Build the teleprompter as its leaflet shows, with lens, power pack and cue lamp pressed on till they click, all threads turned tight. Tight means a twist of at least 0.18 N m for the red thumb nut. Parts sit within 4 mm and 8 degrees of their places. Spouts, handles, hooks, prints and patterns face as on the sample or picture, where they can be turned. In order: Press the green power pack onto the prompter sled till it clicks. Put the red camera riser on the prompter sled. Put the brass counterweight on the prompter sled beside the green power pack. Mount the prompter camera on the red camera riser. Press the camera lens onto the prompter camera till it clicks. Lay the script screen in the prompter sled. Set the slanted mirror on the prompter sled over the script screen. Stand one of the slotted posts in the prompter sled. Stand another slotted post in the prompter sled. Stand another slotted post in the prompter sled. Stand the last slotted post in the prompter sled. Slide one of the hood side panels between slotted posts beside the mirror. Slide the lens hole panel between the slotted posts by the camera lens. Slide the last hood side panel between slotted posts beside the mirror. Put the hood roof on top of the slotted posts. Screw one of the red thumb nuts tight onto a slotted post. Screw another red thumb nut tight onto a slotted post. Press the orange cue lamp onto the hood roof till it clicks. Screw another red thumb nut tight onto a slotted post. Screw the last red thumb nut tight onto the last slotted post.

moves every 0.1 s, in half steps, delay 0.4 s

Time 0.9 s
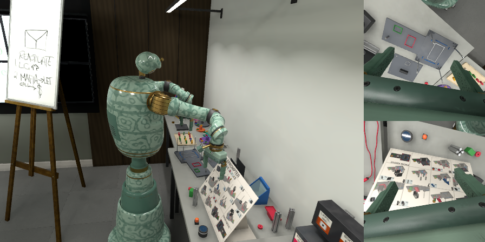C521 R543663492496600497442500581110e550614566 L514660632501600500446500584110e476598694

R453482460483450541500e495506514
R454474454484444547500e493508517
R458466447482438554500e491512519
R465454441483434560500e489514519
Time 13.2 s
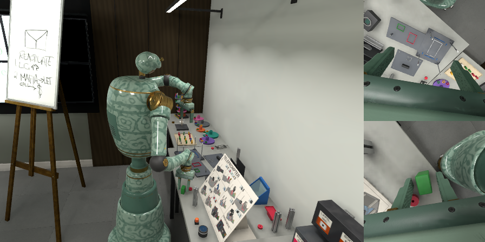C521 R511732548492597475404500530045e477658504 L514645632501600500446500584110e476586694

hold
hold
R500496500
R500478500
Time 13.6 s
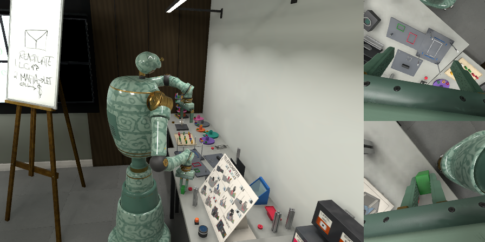C521 R511732548492597475404500530022e477658504 L514645632501600500446500584110e476586694

R500458502500498500500
R507442517500494500500
R517436539498488500500
R532454568498478500500e523540562
R542478593500472500500
R547492605500468500500
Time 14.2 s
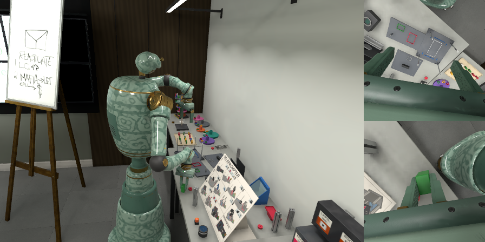C521 R511726548492597475404500529022e477657504 L514645632501600500446500584110e476586694

R547494605500468500500
R546494603500468500500
R544494603502468500500
R544494603502466498500
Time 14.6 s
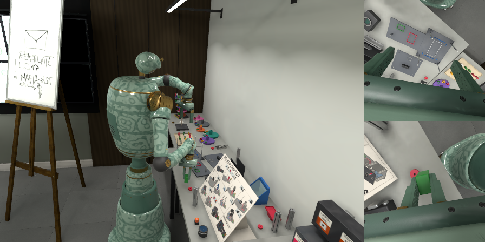C521 R517718561496596474401500515022e481664515 L514645632501600500446500584110e476586694

R544494603502468498500
R542498593502470500500
R537504581502474500500
R527516558502482500500
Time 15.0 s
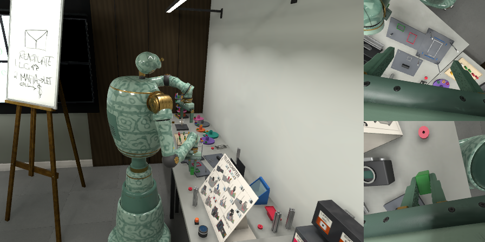C521 R528717586502596473401499489022e495669539 L514644632501600500446500584110e476586694

R517524537502488500500
R505520516
R500508504
hold
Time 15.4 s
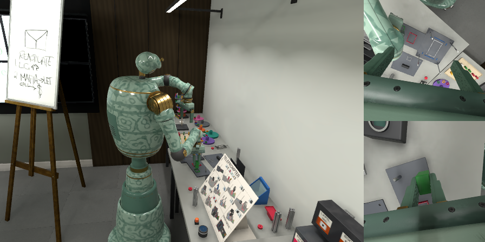C521 R537718604508596474405500468022e505666553 L514645632501600500446500584110e476586694

hold
hold
hold
R498500498
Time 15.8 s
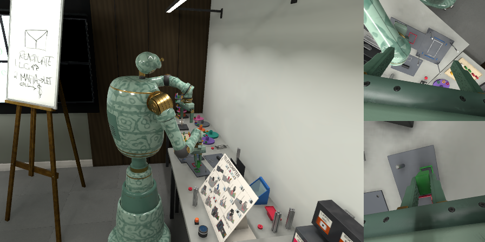C521 R538721608509596475406500465022e507666554 L514645632501600500446500584110e476586694

hold
R498500500
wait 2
R498518498
R496534496
R496532496
R498516498
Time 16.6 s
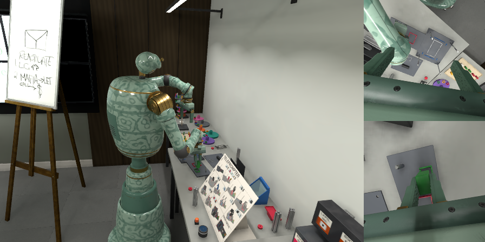C521 R538721607509596475406500465022e506666554 L514645632501600500446500584110e476586694

R498508500
R498506500
R500506500
R500504500
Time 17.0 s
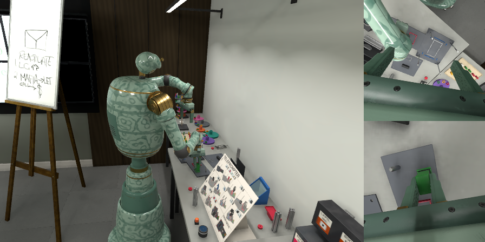C521 R537727607509596475406500465022e507666554 L514645632501600500446500584110e476586694

R500506500
R500508500
R500510498
R500512498
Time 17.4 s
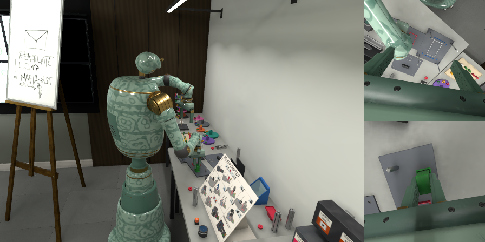C521 R537728607509596475406500465022e507665554 L514645632501600500446500584110e476586694

hold
hold
hold
R500504500 L493490513
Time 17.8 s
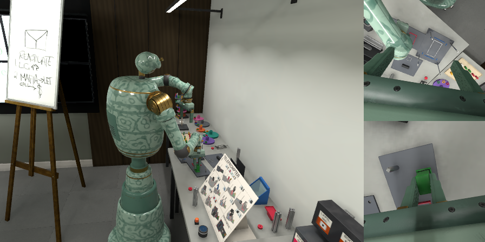C521 R537729607509596475406500465022e507665554 L514644632501600500446500584110e476586694

R500498500500502500510 L486478525
L475464540e471482536
R498496500 L468454549
R498486500 L464452551
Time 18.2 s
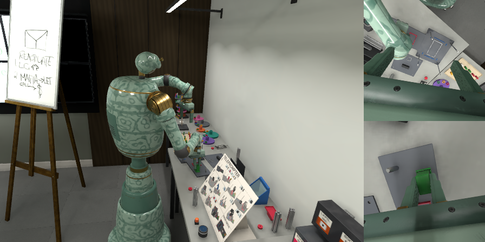C521 R537729607509597475406499465022e507665554 L514644632501600500446500584110e476586694

R500476500 L466456549
R500464500 L473464540
R500454500 L482472530
R502448506502500500500 L489486515
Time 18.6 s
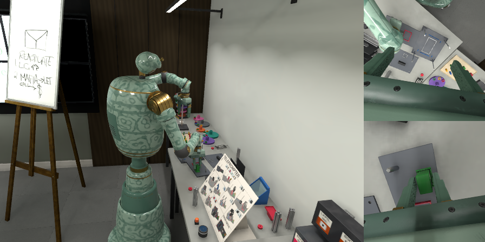C521 R537728607508597475406499466032e507665554 L509636641501600500446500584110e470582701

R505446514504502500540 L496494504
R507444517504504500540
R507444517504504500520 L500500500
R503450510
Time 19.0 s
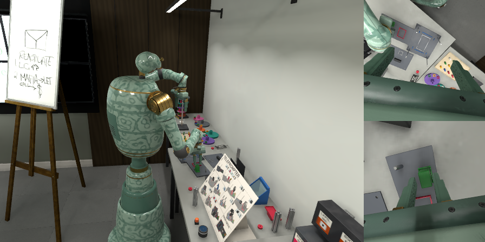C521 R537720607509597476406500466032e506666554 L504630649501600500446500584110e462577708

R498452506500498500500e505498512 L498500500
R496454498e574470474
R495454488496498500500e613448453
R494462476492498501500e603442458
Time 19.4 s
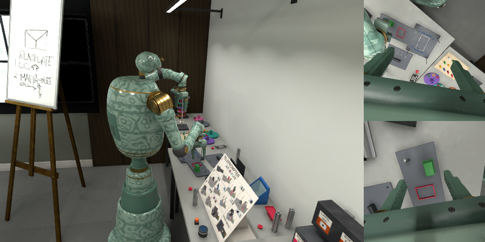C521 R539708611508597479405501468073e504666558 L503630649501600500446500584110e462576708

R494470480e572452472
R493480485496500502500
hold
hold
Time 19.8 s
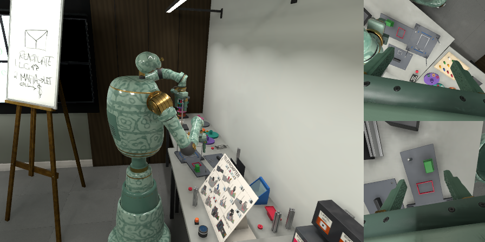C521 R538699610509597478406501466073e515661554 L503630649501600500446500584110e462576708

R500500498
hold
B500499501
B498495503
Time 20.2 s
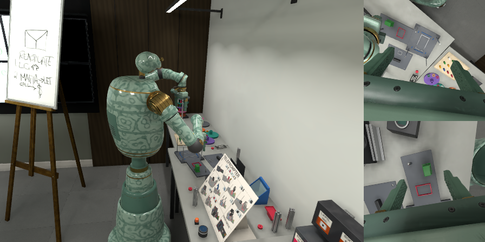C521 R537695607509597476406500466073e526654550 L503630649501600500446500584110e462576708

B495490507
B493483511
B491477515
B488471519
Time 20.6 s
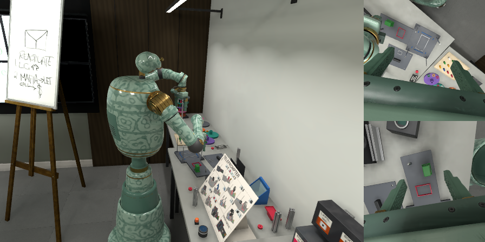C521 R537695607509597475406500466073e526654550 L503630649501600500445500584110e462576708

B486466522
B484462525
B483459527
B483457529
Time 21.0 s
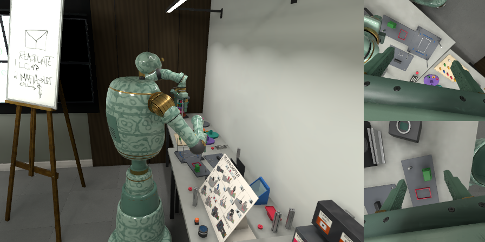C521 R538695603510597476407500462073e529654546 L503630643501600500443500582110e459576702

B483455530
B482454530
B482455529
B482456529
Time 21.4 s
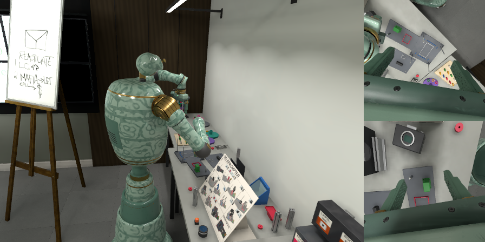C521 R541695591512597477411500455073e537654533 L502629629501600500436500577110e454576682

B483459527
B485463525
B487467522
B488471519
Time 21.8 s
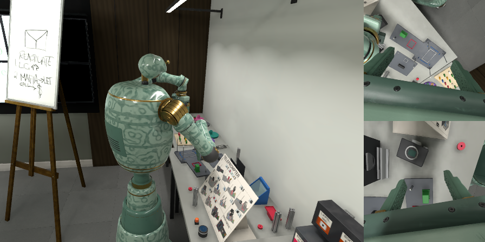C521 R545695582513597478415500448073e544654525 L503629616500600500430500571110e451576668

B490477515
B493483511
B496489507
hold
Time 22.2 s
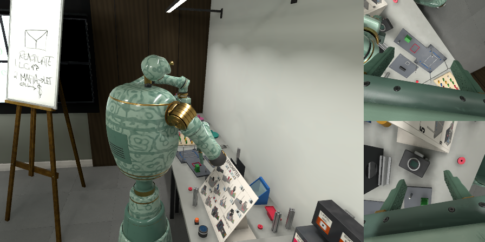C521 R549695573515597479419500442073e553654516 L505630605500600501425500566110e449576652

hold
hold
hold
hold
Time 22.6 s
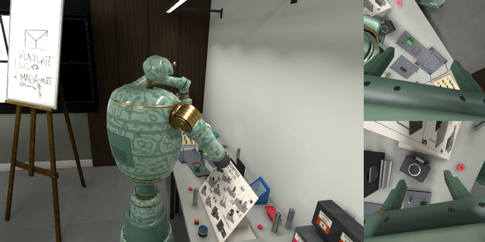C521 R551695570516597479420500439073e557654512 L506629600500600501423500564110e449576644

hold
hold
hold
R498504500e522486503 L500504500e498486498
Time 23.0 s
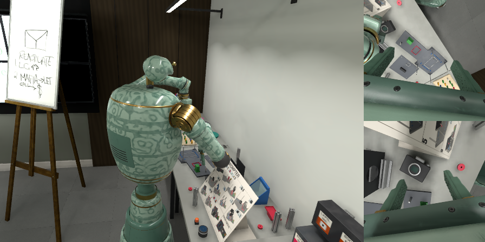C521 R551695570516597479420500439073e557654512 L506630600500600501423500564110e449576644

R498518500e559464511 L500518500e496470491
R502534500e578458518 L500536500e494470488
R502548500e569470522 L500548500e499486487
R500552500e552482522 L500552500e503498488
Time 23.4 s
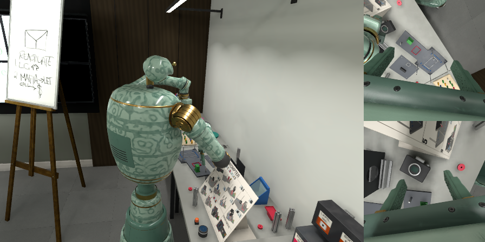C521 R551695570515597479420500440073e557654512 L506630600500600500423500564110e449576644

R500550500e540490521 L500550500e503502488
R500540500e534492522 L498538500e502502490
R500524500e532488522 L498522498e499500487
Re523480517 Le496490489
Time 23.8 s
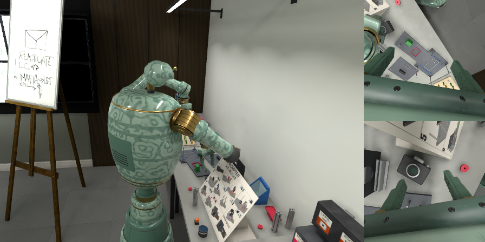C521 R551705570516596479420500440073e572647516 L506640600500600501423500564110e448572641

hold
hold
hold
hold
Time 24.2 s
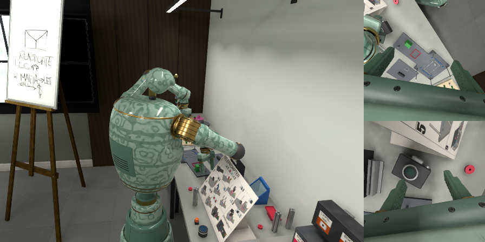C521 R551712570516596479420500440073e577645520 L506646600500600501423500564110e448572640

R503480497
R508458492
R515434487500502500500
R520418482500504500500
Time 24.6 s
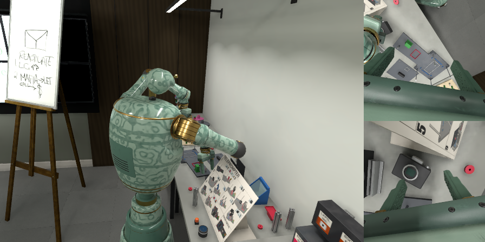C521 R551711570516597479420500440073e578643521 L506645600500600500423500564110e448571639

R523404481500506500500
R525398479
R525394479498504500500
R526394477498506500500
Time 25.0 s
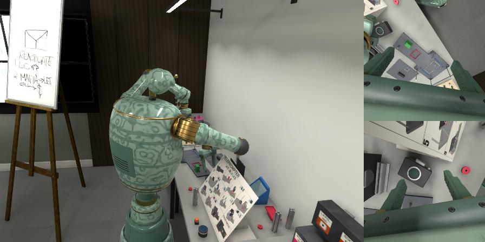C521 R553701568515597479420500441073e581638519 L506645600500600500423500564110e448571639

R533398473498508500500
R543410465498508500500e511440451
R560440450500512500500e508468426
R576470437500514500500
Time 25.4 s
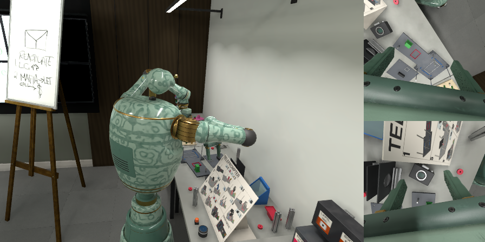C521 R559677563515597479417500444073e588618513 L506645600500600500423500564110e448571639

R583492431498516500500
R586500429498516500500
R585504431498516500500
R583510431500516500500
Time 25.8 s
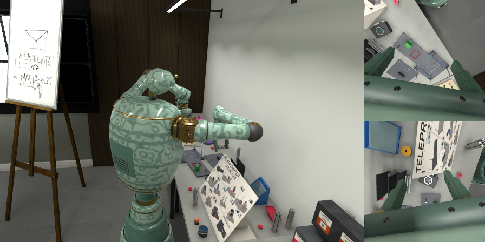C521 R569664556513597478414500450073e590610504 L506645600500600500423500564110e448571639

R580526434500516500500
R575544439498514500500
R568562445498512498500
R560574452500512498500
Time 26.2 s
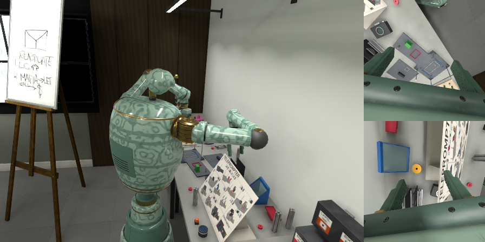C521 R587664541510597476408499460073e588611484 L506645600500600500423500564110e448571639

R558580453500512498500
R556582453500510498500
R558582453500510498500
R558580453500510500500
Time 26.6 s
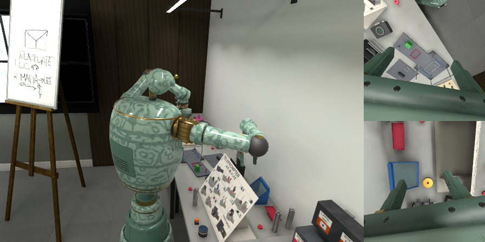C521 R602675528507597475405499469073e585614472 L506645600500600500423500564110e448571639

R558580453500512498500
R558582453500512498500
R555582455500510498500
R555580457500510498500
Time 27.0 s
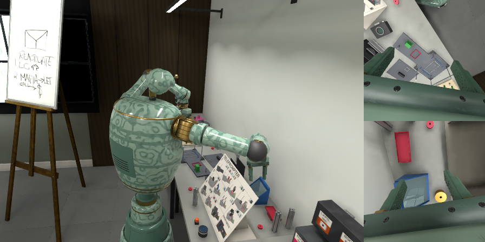C521 R614692518505596474403499477073e583618469 L506645600500600500423500564110e448571639

R550576460500510498500
R542570468502508498500
R530558478
R517544487500502498500
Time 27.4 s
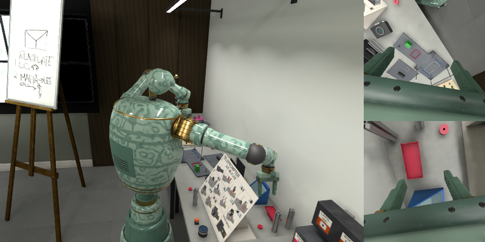C521 R628711507503596473401499487073e584625473 L506645600500600500423500564110e448571639

R507526495
hold
hold
hold
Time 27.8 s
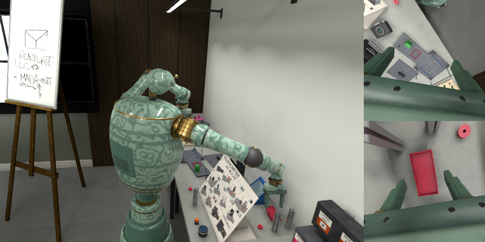C521 R634722501502596474400499490073e584631478 L506645600500600500423500564110e448571639

hold
hold
R500498502
hold
R500500502
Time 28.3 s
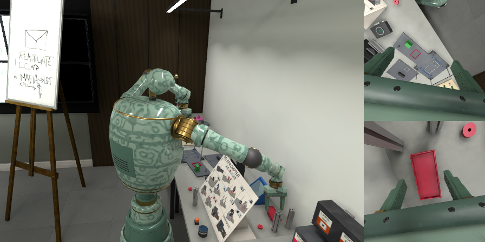C521 R635724501502596474400500491073e584633480 L506645600500600500423500564110e448571639

hold
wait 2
R495508495500504500500
R494518492500508502500
R493528494
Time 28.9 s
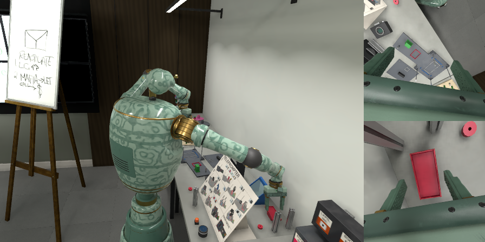C521 R635724501502596474400500491073e584633480 L506645600500600500423500564110e448571639

R498532498
R498530500
R498520500
R500510500
hold
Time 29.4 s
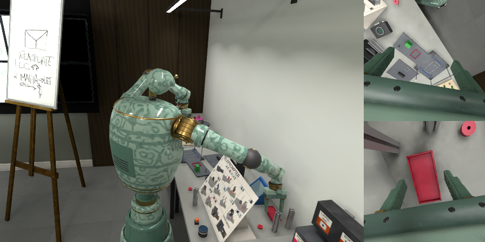C521 R634728500500596473400499494073e583635482 L506645600500600500423500564110e448571639

hold
hold
R500498500500500498484
R500498500500500498460
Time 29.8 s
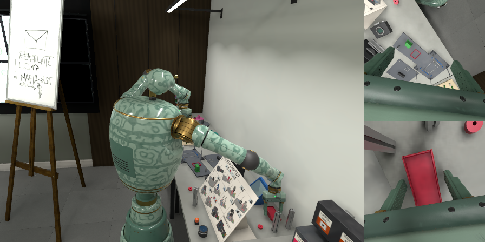C521 R634733500500596473400499494073e583638485 L506645600500600500423500564110e448571639

R498500500500500498460
R498500500500500500490
R498500500500500500490
R500496500500500500490
R500480500
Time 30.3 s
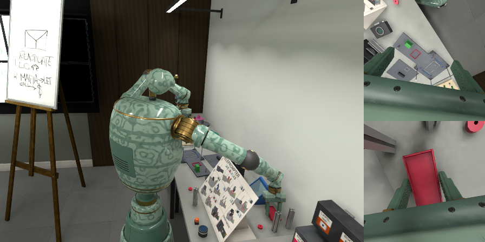C521 R634733500501596474400500494049e583638484 L506645600500600500423500564110e448571639

R498456502
R491432512500496500500
R483416521500490500500e506446462
R474408533500486500500
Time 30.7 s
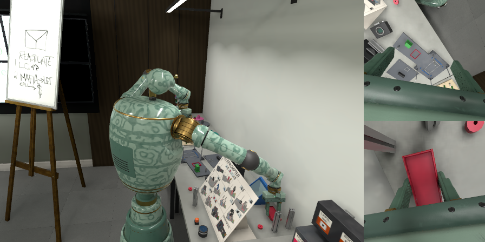C521 R634733500501596474400500494049e583638484 L506645600500600500423500564110e448571639

R466406544500482502500
R460412552500478502500
R456416560500476502500
R451422565500474502500
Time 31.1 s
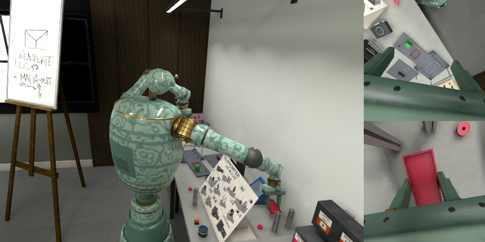C521 R633720503503596474400501491049e584630477 L506645600500600500423500564110e448571639

R447426570500470502500
R447430570500470500500
R447432572500470500500
R445432572500470502500
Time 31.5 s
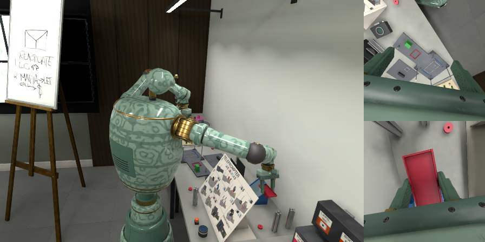C521 R625702513507596474403500476049e584622472 L506645600500600500423500564110e448571639

R445430572500470502500
R447430572500470500500
R446430574500470500500
R445430574498470500500
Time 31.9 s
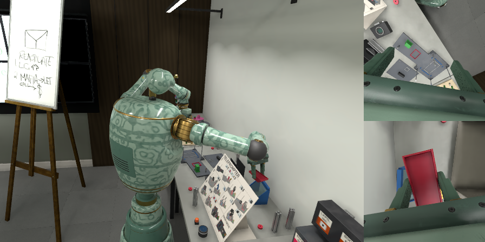C521 R614687527512596477410500456049e585619474 L506645600500600500423500564110e448571639

R445432572498470500500
R445440574500470500500
R442454577500468502500
R439486581500466502500
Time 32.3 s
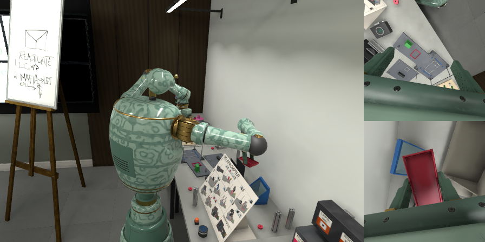C521 R603673543516597480422500437049e588616482 L506645600500600501423500564110e448571639

R439520581500466500500
R439548579502468500500
R445558574502470500500
R445564572502470500500
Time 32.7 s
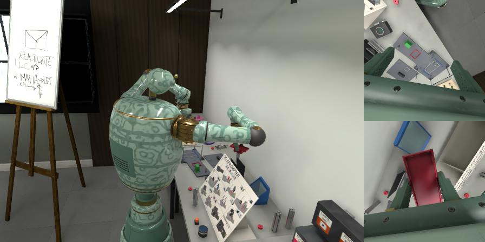C521 R591661559520596483438499421049e590611497 L506645600500600501423500564110e448571639

R445566572502470500500
R445566572502470500500
R445566570502470500500
R445566570502470500500
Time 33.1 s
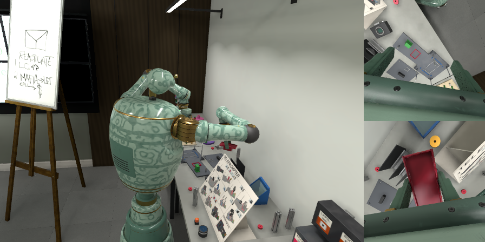C521 R579669575524596488458499409049e588617513 L506645600500600501423500564110e448571639

R445566572502470500500
R445564572502470498500
R445566572502470498500
R445566572502470500500
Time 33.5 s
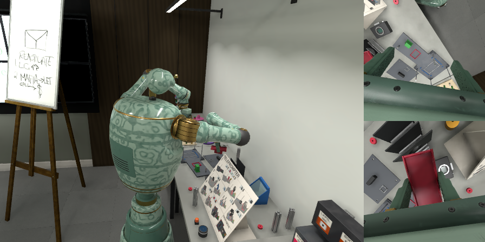C521 R566685592525597494482499402049e579632531 L506645600500600501423500564110e448571639

R445566570502470500500
R447566570502470498500
R448566568502472498500
R452566561502474500500
